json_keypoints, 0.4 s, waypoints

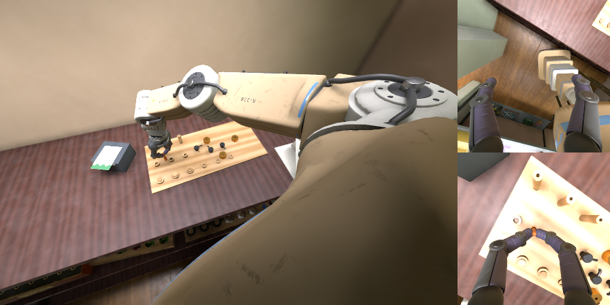R 566 -196 867, 26 2 -97, 7 -100 0, 1, tips 0 -9 145, 0 9 146. L 355 313 1279, 0 0 -100, 0 -100 0, 126, tips 0 75 146, 0 -74 147. Base. Head -48 53. Camera 67 -54 1468, 40 -45 -80, -74 -67 0
{"right": {"points": [534.6, -198.6, 982.7, 565.0, -185.3, 866.9, 566.5, -206.7, 866.8], "thumb": [0.0, -8.5, 145.3], "index": [0.0, 9.5, 145.9]}, "left": {"points": [355.6, 313.3, 1399.5, 355.4, 240.1, 1279.6, 355.2, 386.2, 1279.4], "thumb": [0.0, 74.5, 146.0], "index": [0.0, -74.0, 146.6]}, "base": [0.0, 0.0, 0.000], "head": [-0.839, 0.930]}

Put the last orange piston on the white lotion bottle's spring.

{"right": {"points": [531.9, -234.5, 1055.0, 563.2, -223.6, 939.3, 563.7, -243.6, 939.3], "thumb": [0.0, 7.4, 136.9], "index": [0.0, -14.3, 133.2]}, "left": {"points": [355.6, 313.1, 1399.6, 355.4, 240.0, 1279.6, 355.2, 386.1, 1279.6]}}
